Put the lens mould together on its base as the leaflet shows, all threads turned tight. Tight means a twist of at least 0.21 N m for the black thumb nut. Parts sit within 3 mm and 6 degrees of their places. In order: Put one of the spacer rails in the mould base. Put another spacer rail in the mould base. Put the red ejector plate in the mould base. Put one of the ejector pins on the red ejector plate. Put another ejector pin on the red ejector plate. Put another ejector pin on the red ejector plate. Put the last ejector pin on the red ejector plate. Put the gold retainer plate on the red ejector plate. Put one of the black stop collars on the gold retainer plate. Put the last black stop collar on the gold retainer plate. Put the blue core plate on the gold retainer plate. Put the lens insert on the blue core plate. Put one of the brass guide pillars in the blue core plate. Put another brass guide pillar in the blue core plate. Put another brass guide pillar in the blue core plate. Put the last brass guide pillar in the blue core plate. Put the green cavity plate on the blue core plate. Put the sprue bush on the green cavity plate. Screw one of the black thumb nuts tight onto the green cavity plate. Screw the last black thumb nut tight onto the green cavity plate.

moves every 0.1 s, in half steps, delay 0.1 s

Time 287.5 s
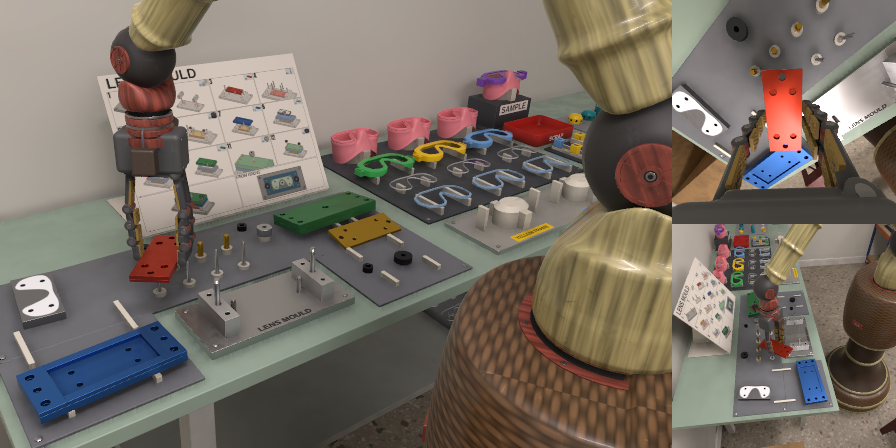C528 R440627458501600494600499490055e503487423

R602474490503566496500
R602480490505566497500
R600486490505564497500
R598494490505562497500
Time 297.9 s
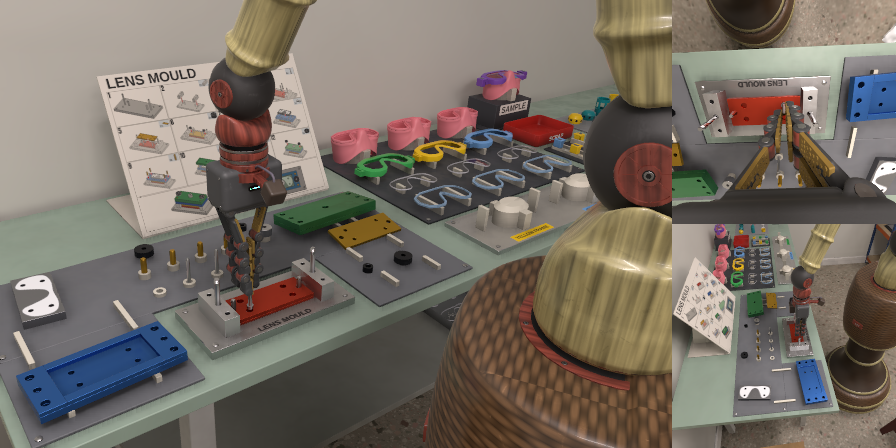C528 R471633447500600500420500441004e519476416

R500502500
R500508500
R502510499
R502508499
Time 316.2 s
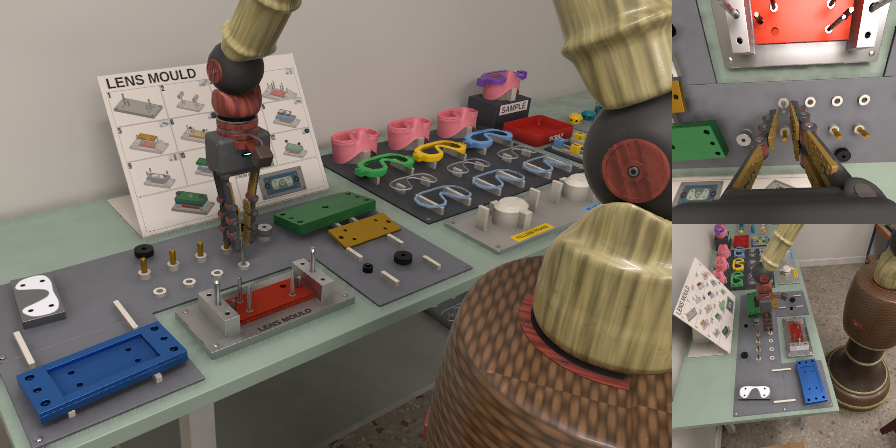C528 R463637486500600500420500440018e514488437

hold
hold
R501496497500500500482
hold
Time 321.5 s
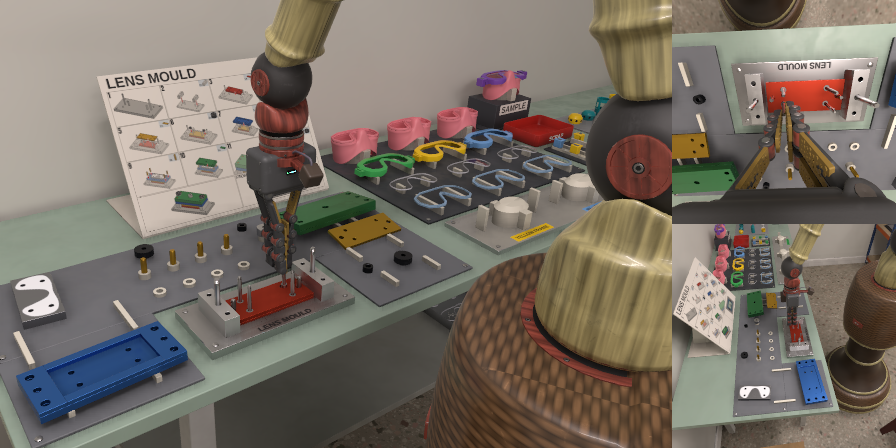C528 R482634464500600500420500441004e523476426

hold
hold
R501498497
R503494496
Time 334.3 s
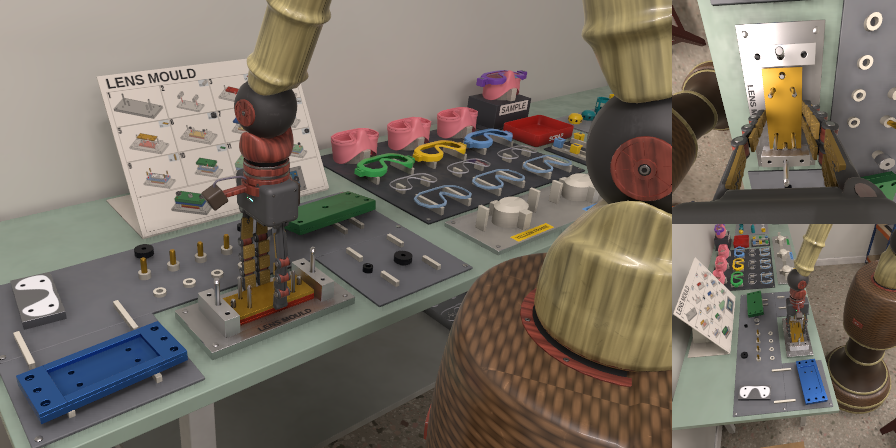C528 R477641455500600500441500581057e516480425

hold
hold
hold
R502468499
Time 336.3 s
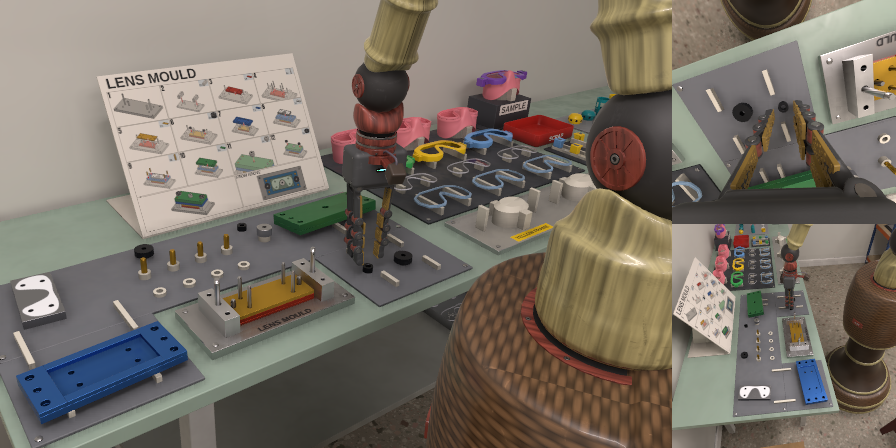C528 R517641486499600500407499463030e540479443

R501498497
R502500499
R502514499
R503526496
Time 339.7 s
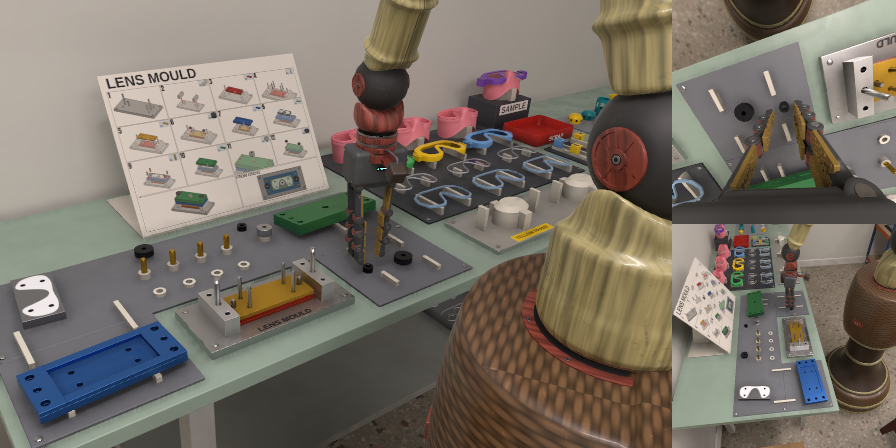C528 R517640486500600500407500463030e540479442

hold
R501500497
R501502497
hold
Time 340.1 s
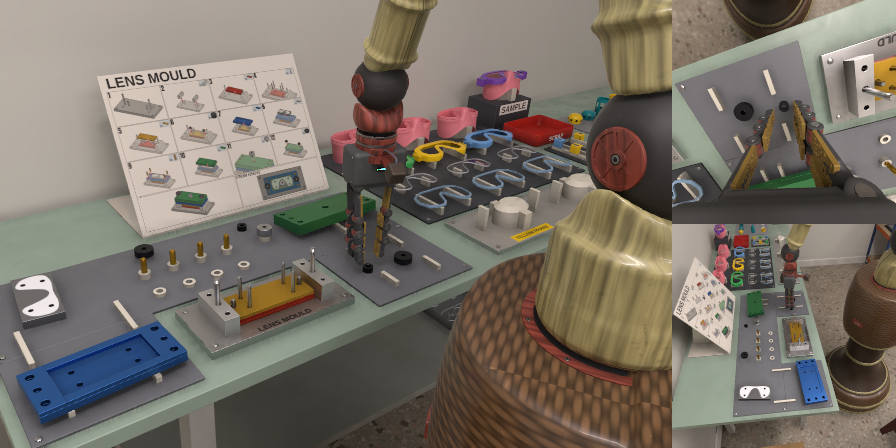C528 R517641486500600500407500463030e540479443

hold
hold
R501514497
R501528497502500499477
R502522495
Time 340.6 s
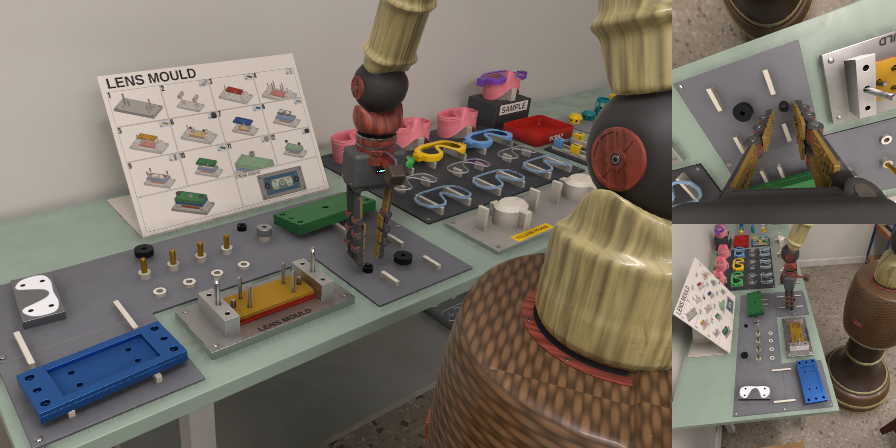C528 R517642486500600500407500463030e540480444

hold
hold
hold
hold
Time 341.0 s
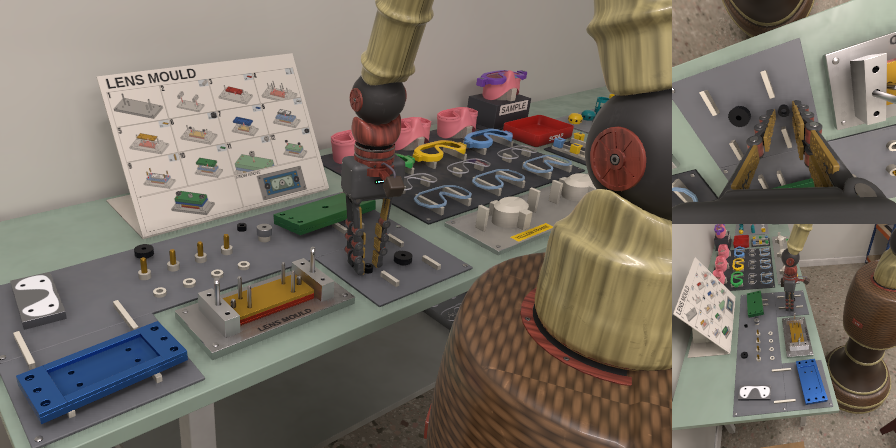C528 R517645486500600501407500463024e539482445

hold
hold
hold
hold
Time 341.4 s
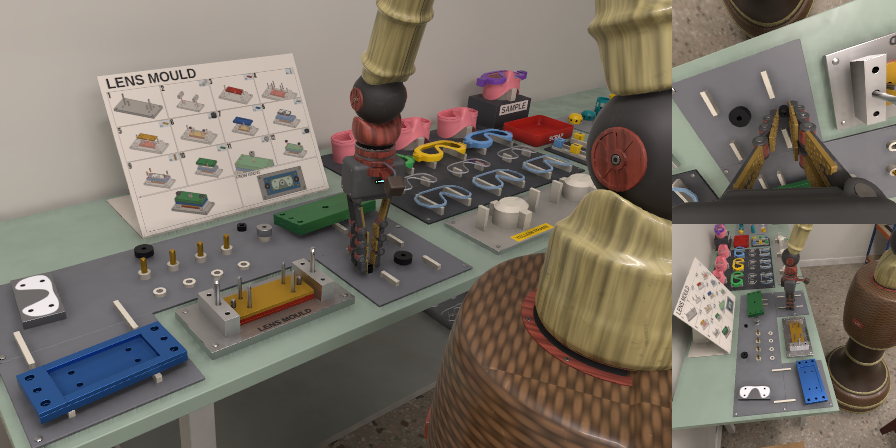C528 R517645486500600500407500463016e539482445

hold
hold
R502498499500500500514
hold
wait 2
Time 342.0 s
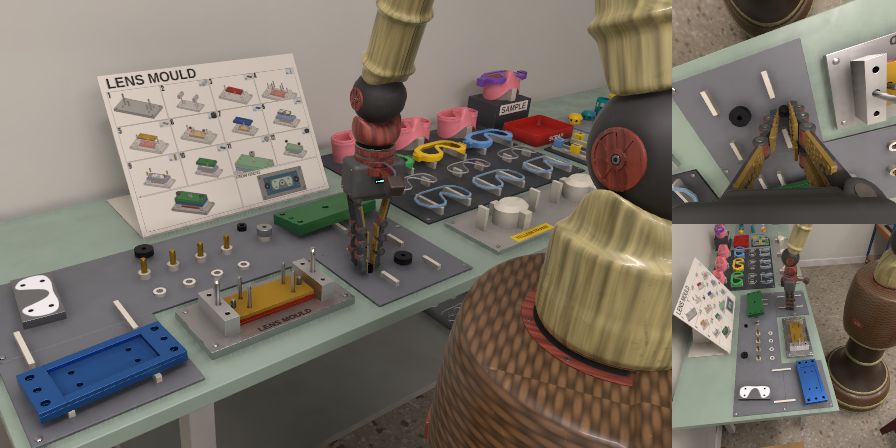C528 R517645486500600500407500463016e539482445

R501496497
hold
hold
hold
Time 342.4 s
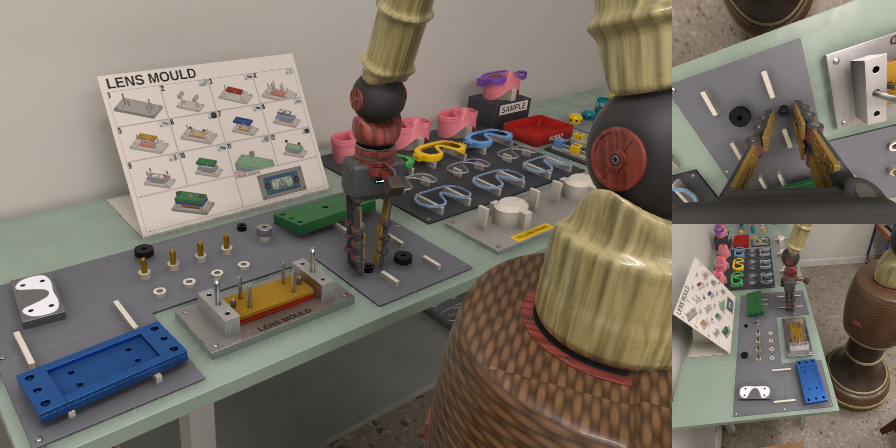C528 R517645486500600500407500463030e539482445

R499486498
R499468498
R501464497
R503478496
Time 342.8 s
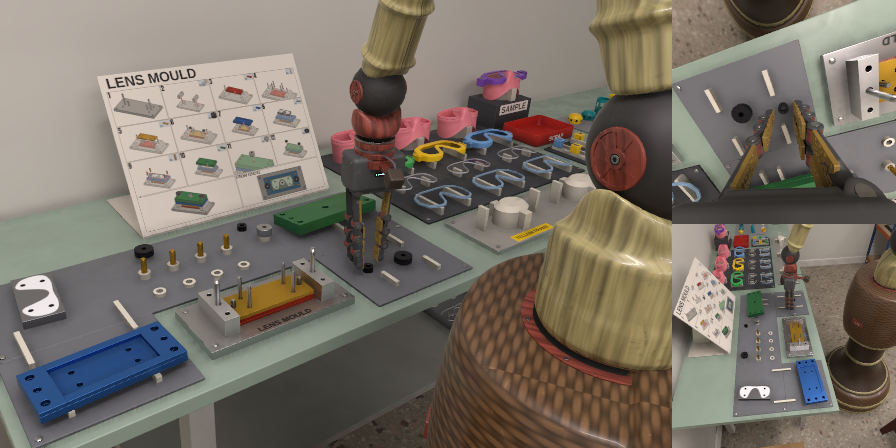C528 R517641486500600501407500463030e539480443

hold
hold
R500498500
hold
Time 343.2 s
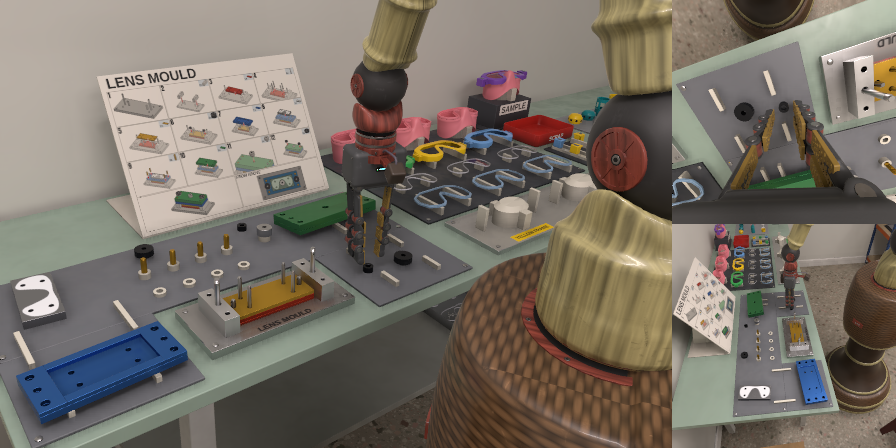C528 R517640486500600500407500463030e540479442

R501498497
R502500499
R500502500
hold
hold
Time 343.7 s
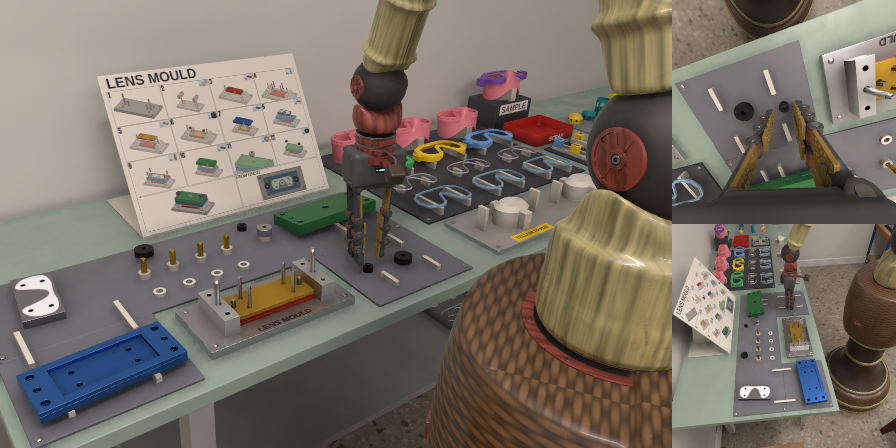C528 R517641486500600500407500463030e540479443

hold
hold
R503512496
R503528496501500502477
R503522496
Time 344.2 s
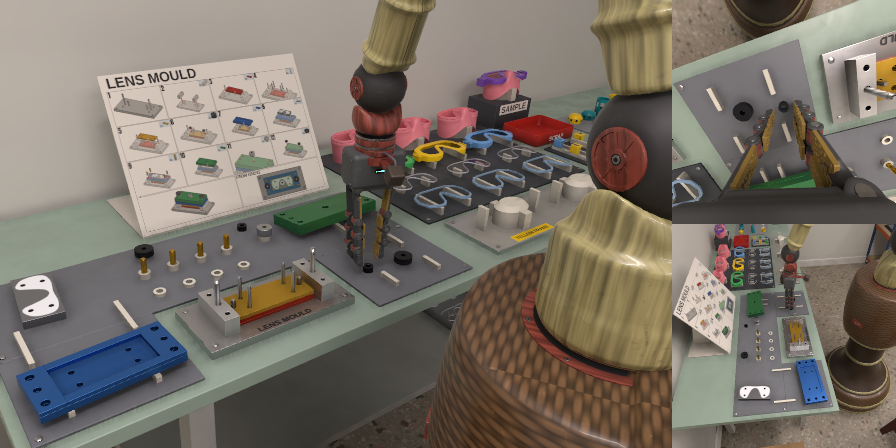C528 R517642486500600500407500463030e539480443

hold
hold
hold
hold
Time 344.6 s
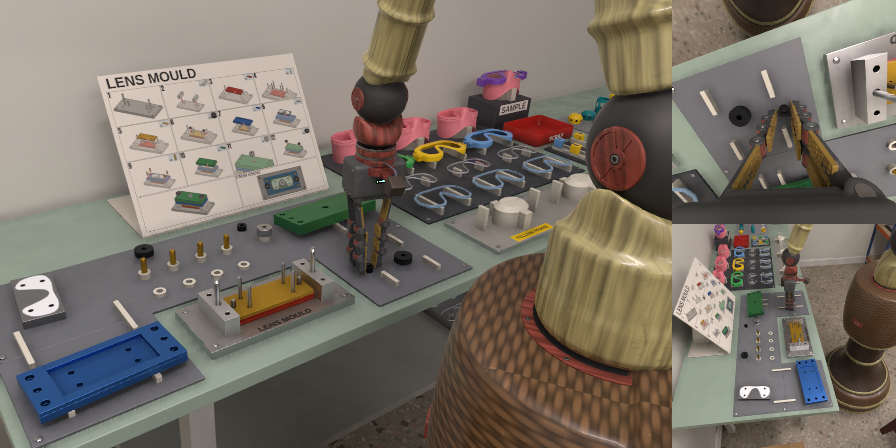C528 R517645486499600501407500463018e539482445

hold
hold
hold
hold
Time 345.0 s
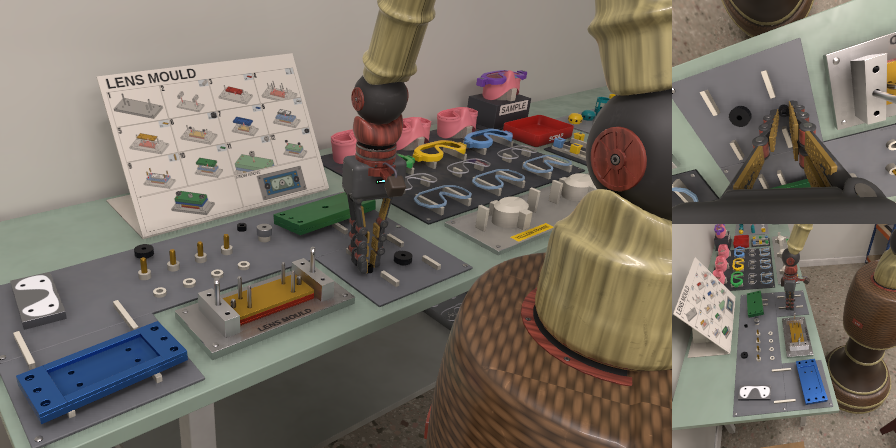C528 R517645486499600501407500463016e539482445

R491472491500516500500
R482448482500536500500
R468438471500556500500
R458442461500574500500
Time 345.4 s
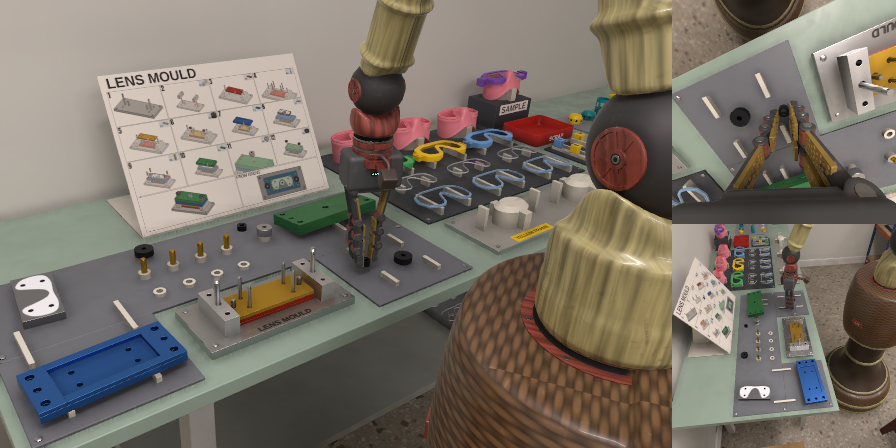C528 R515640485500600501403500475016e539478441

R450444458498582501500
R450446458498582501500
R449450456498582501500
R447456452498584501500
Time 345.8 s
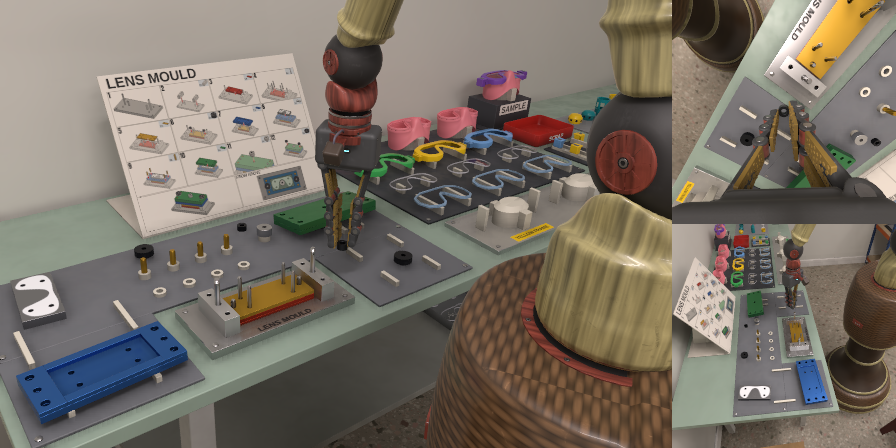C528 R503627475500600501408500540016e537469427

R442472451498584501500
R442494451500578500500
R463528465500550500500
R486554485499520503500
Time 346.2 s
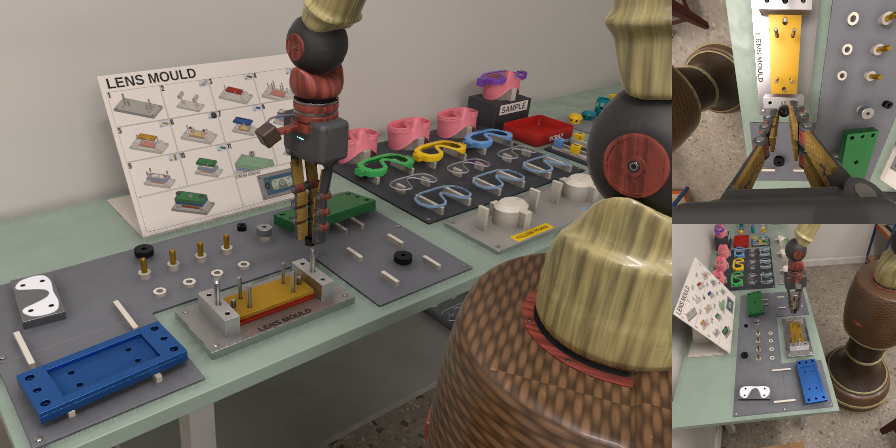C528 R492623466501600501442500581016e533468422

R500556496
R504540500
R504520500
R502504499
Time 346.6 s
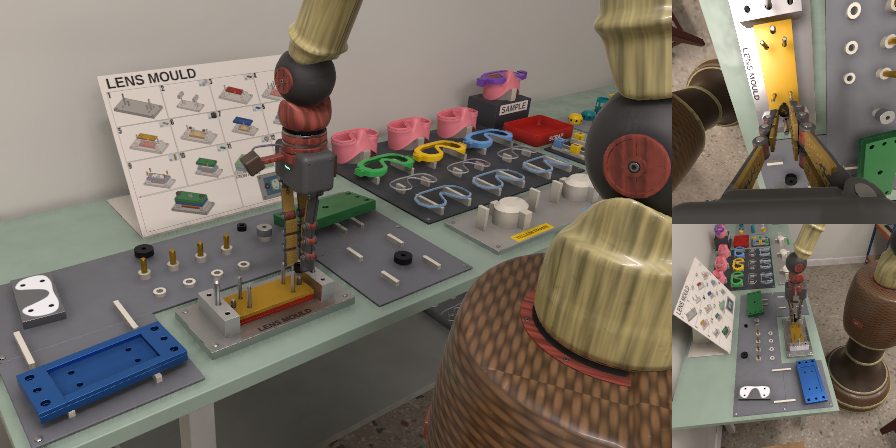C528 R490634464500600500449500586016e527474427

hold
hold
R501500497
R501504497
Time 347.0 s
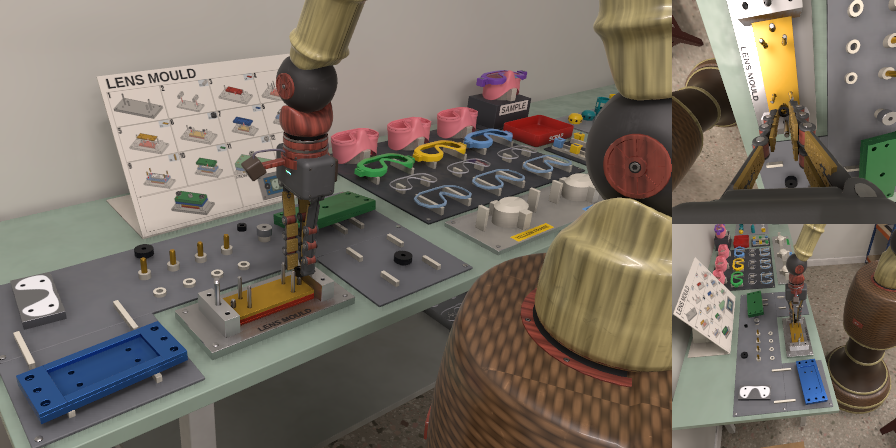C528 R490635464500600500449500586016e527475427

R502506499
R502506499
hold
hold
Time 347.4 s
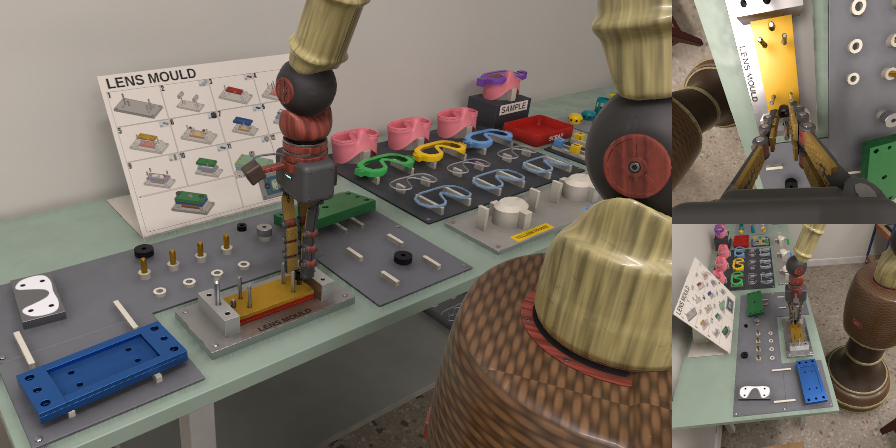C528 R490637464500600500449500586016e526476428

hold
R501496497500500500510
R501498497500500500508
R502498499
hold
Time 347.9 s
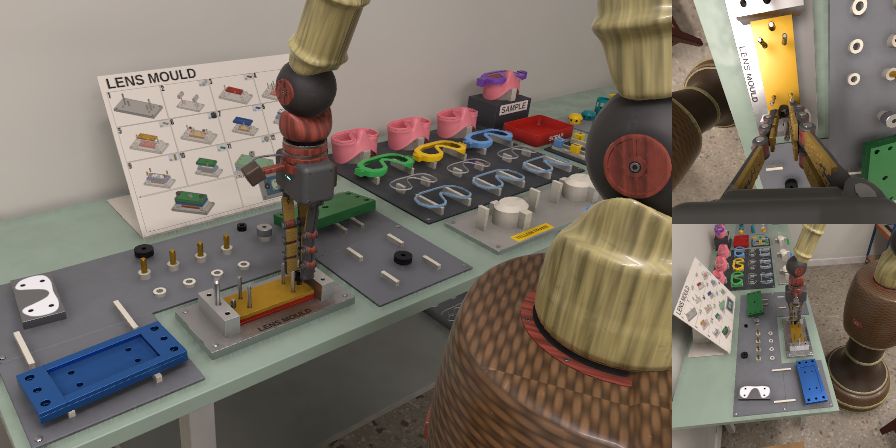C528 R490637464500600500449500586016e526476428

hold
hold
hold
hold
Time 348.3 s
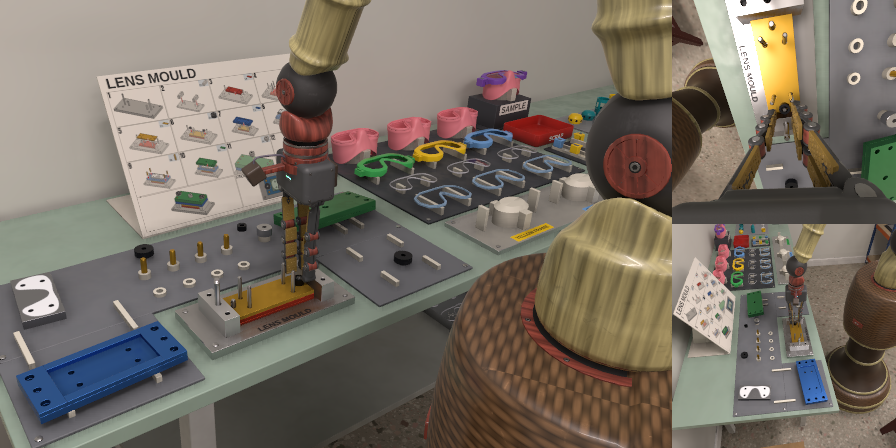C528 R490637464500600500449500586024e526476428

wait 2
R501470497
R498444501500500500506
R489434519
R478446538
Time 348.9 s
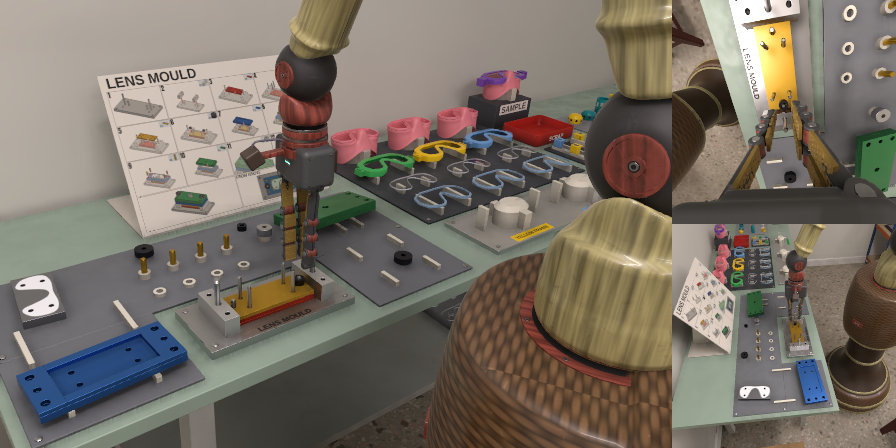C528 R490629465500600500449500586024e529472425

R464476563500496500500
R454504579
R450520583500496500500
R451522582500494500500
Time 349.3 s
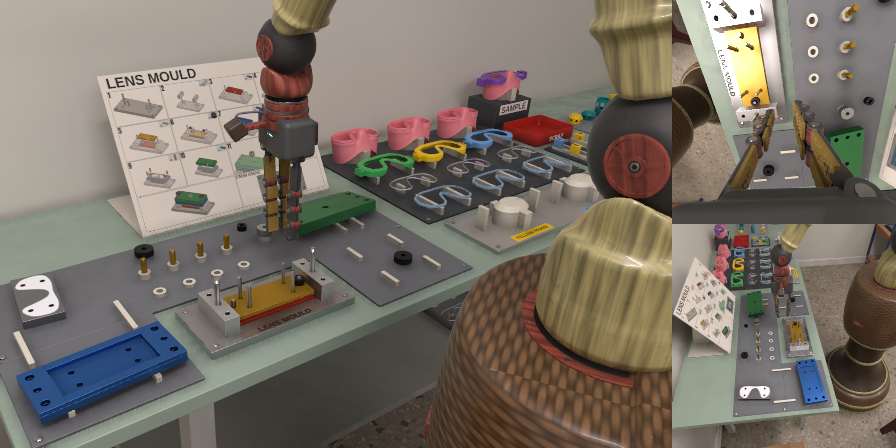C528 R481626479500600500447500585030e527474430

R453520581
R453520581503496501500
R452522579503494501500
R452522579503494501500
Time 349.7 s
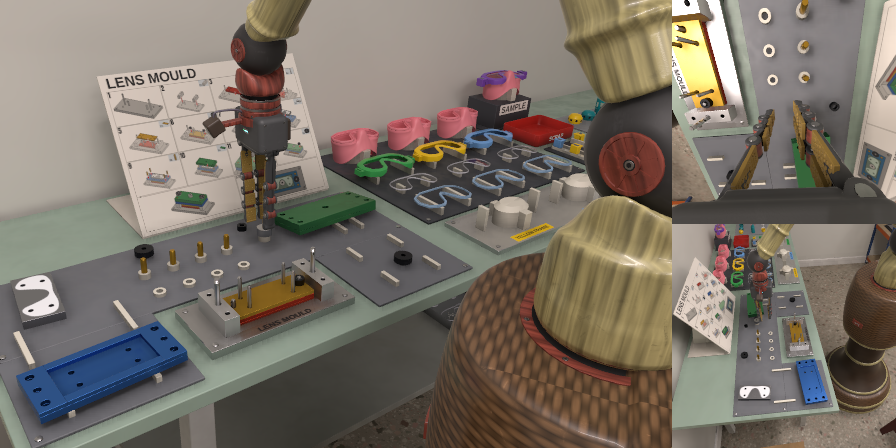C528 R470632497501600499444501583030e519486441

R452520579503496501500
R456522573503496501500
R467524554
R480526532502498504500
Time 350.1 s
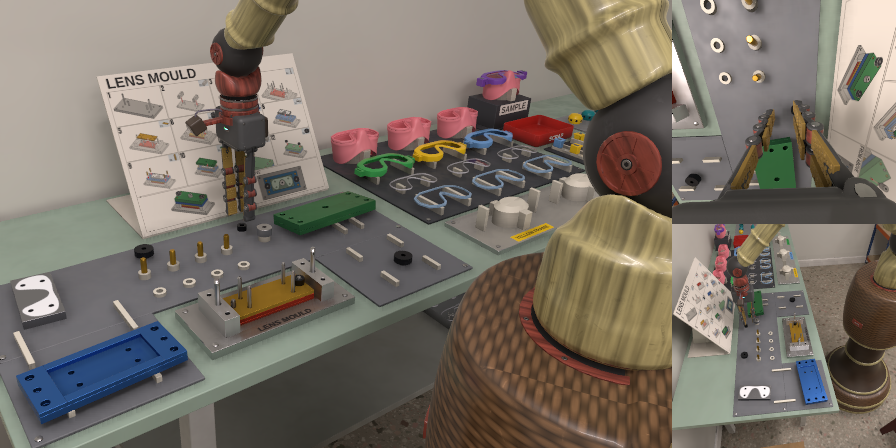C528 R460637515501600499441501581030e513500451

R491514513
hold
hold
R502498495502500499500
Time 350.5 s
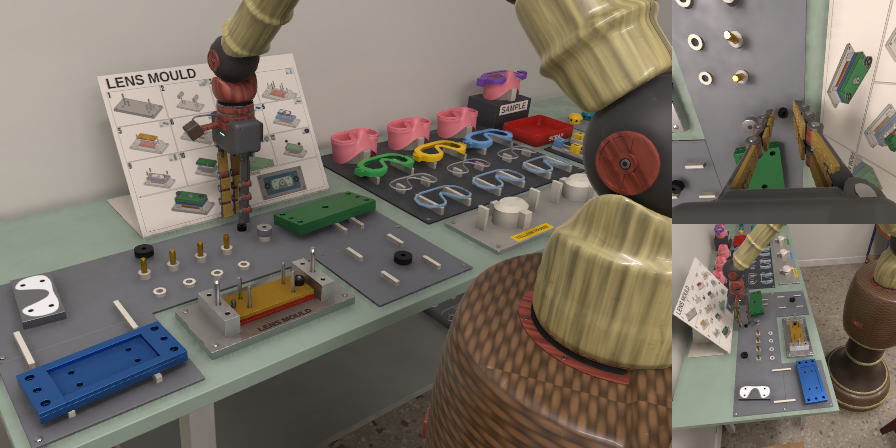C528 R458640518499600500441500581030e511505454

R501498497
hold
R501498497
R503514496
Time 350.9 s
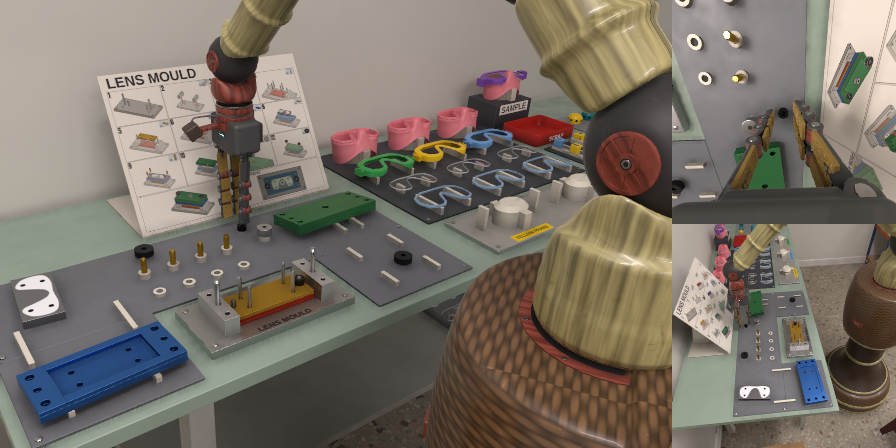C528 R458641518500600500441500581030e511505454

R502528495500500500477
R502522495
hold
hold
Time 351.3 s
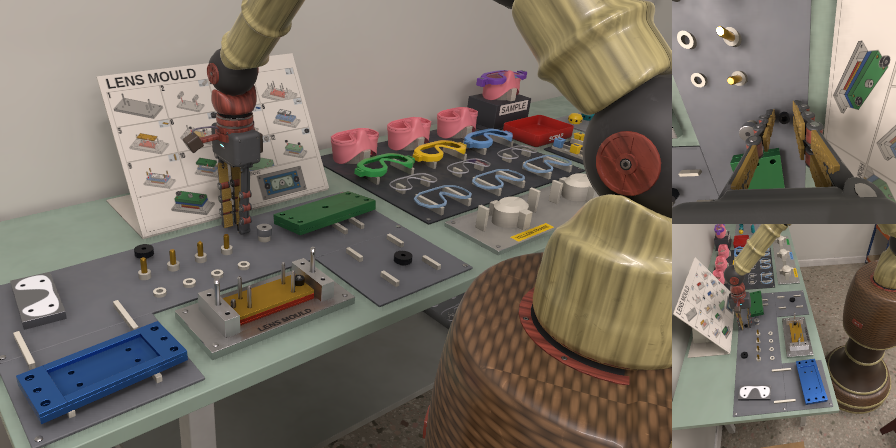C528 R458645517500600500441500581026e510508455

hold
hold
hold
hold
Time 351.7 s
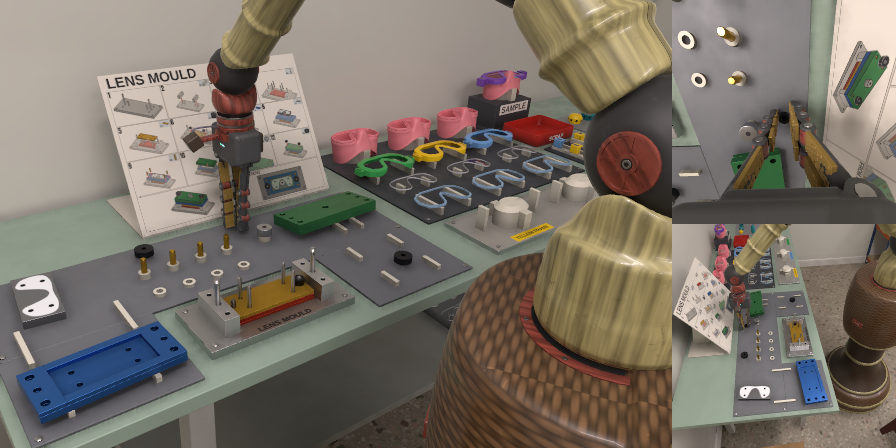C528 R458645517500600500441500581017e510508455

hold
hold
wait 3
R501494497
hold
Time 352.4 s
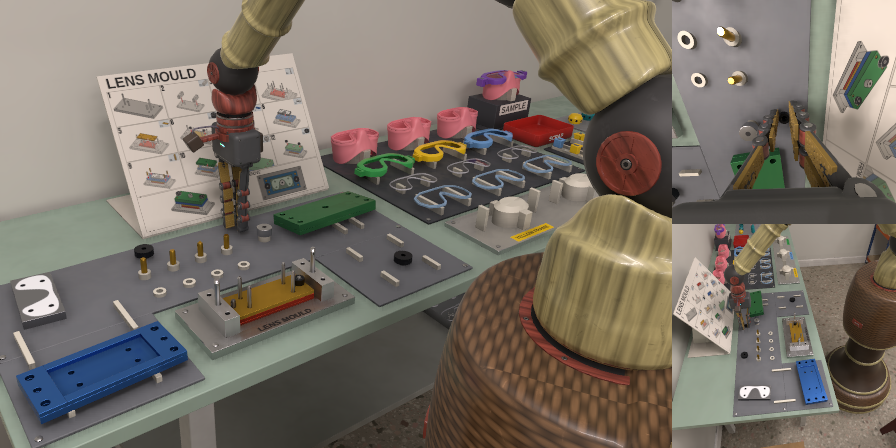C528 R458645517500600500441500581016e510508455

hold
hold
R505484473500498500500
R505468448
R507454425500496500500
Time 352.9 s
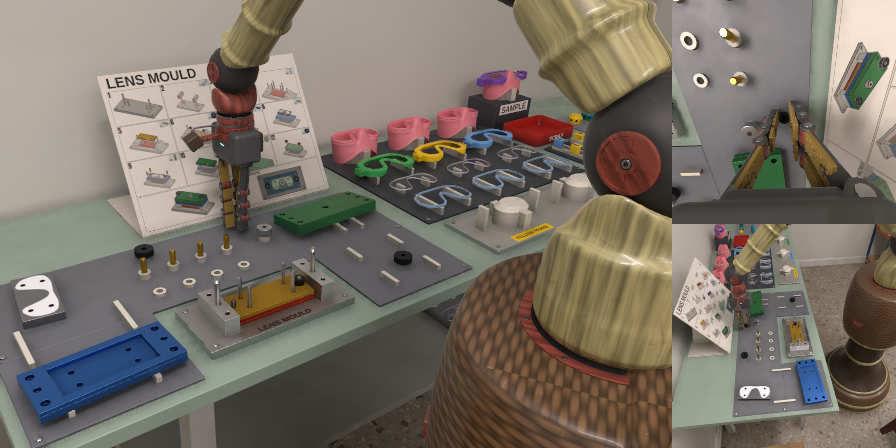C528 R458644515500600500440500580016e510506454

R507450411500496500500
R508456404500496500500
R508464404497496499500
R509472402497496499500
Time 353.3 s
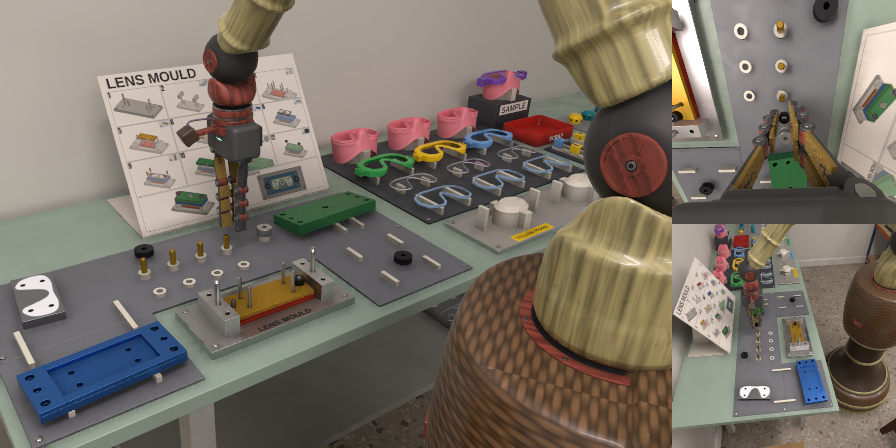C528 R460635497499600502438498579016e513492442

R511476401497496499500
R510476399
R509476397497496499500
R509476397
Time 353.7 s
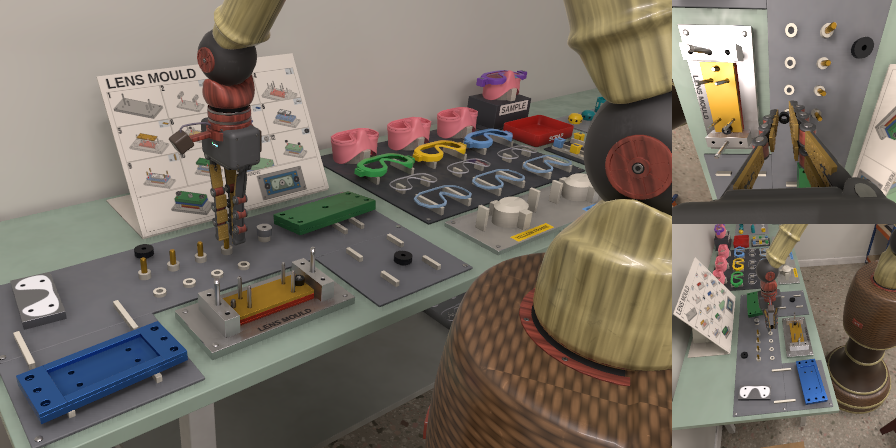C528 R462630476500600501436499577016e515482430

R510478399500496500500
R509480402500496500500
R508484409497496499500
R506510437
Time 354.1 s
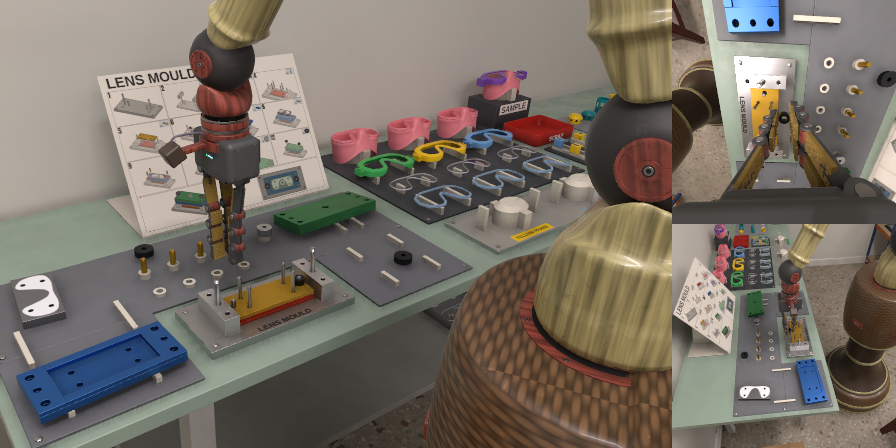C528 R464626454500600501434499575016e518474417

R505538466498498501500
R503546487
R502534499
R503516501
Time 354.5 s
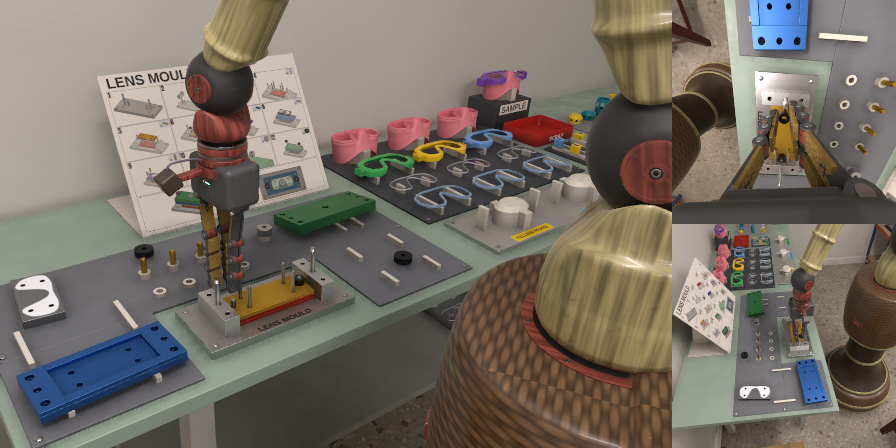C528 R464632444500600501432499574016e515476415

R504502500500500500500
R502496499
hold
hold
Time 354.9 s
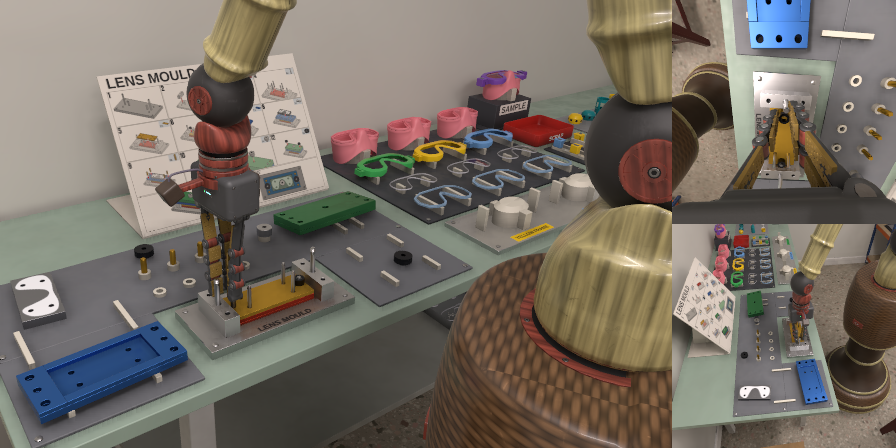C528 R464634444500600500432500574016e514477415

hold
R503496501
R504498503
hold
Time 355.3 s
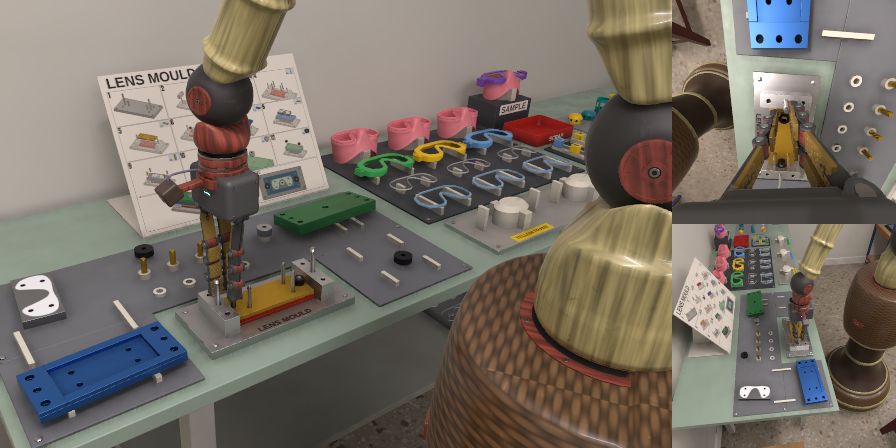C528 R464634445500600500432500574016e514477415

hold
R500496500
hold
R502498499
R502504499
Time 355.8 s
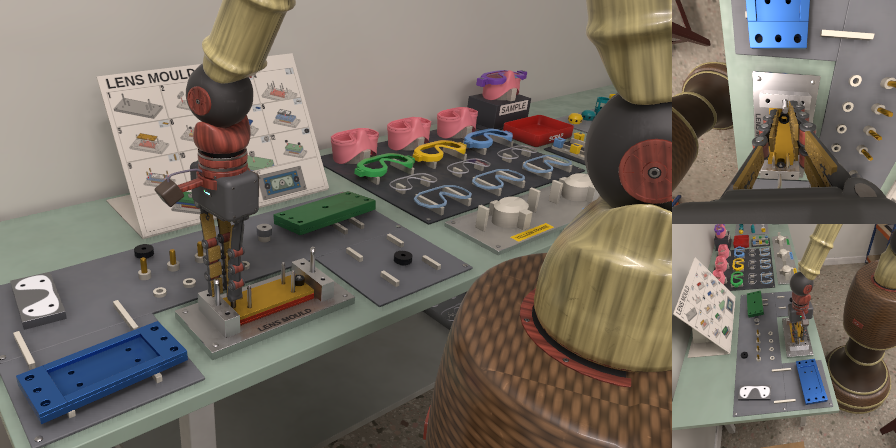C528 R464635445500600500432500574016e514477416

R503506501
R503506501
R502504499
hold
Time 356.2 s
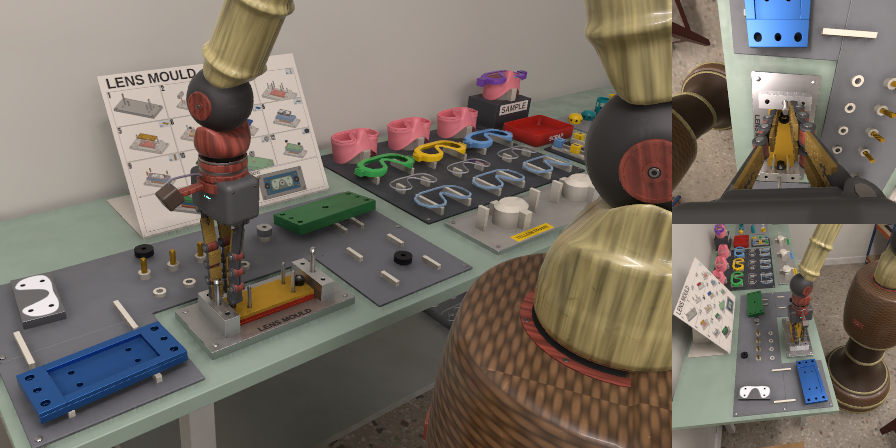C528 R464636445500600500432500574016e513478416

hold
hold
R503498501500500500510
R503498501500500500508
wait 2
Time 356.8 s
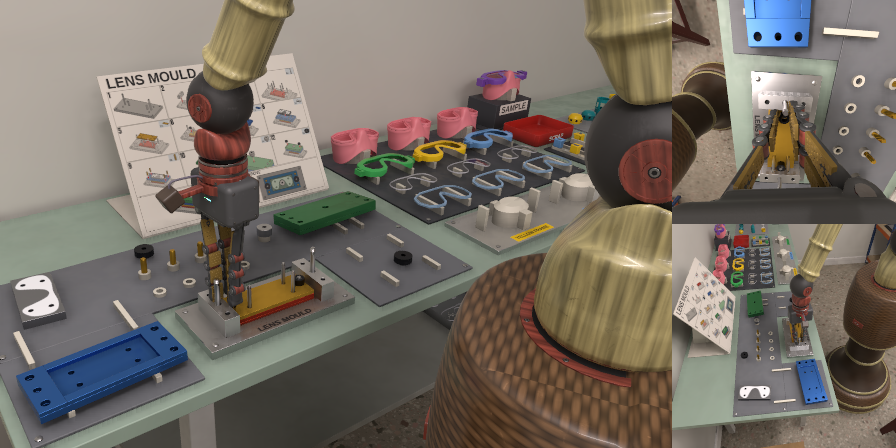C528 R464637445500600500432500574017e512479416

hold
hold
hold
hold
R502466499
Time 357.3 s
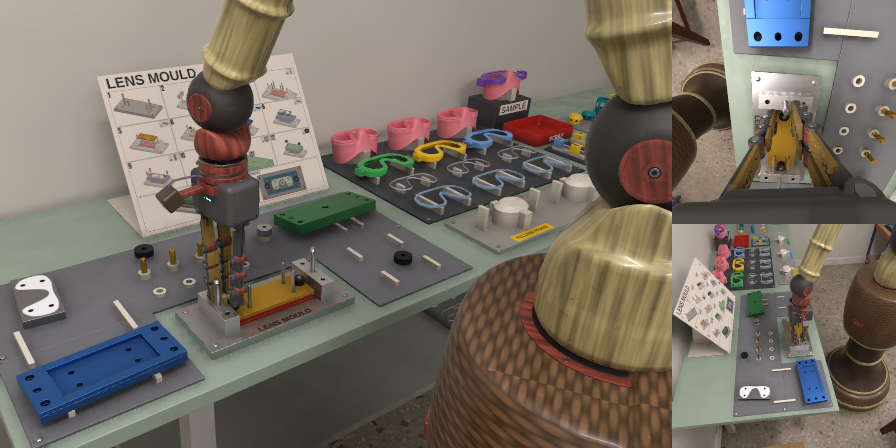C528 R464637445500600500432500574024e512479416

R498438496500500500540
R479434479501502502540
R459454458500502500540
R438484442499502498540
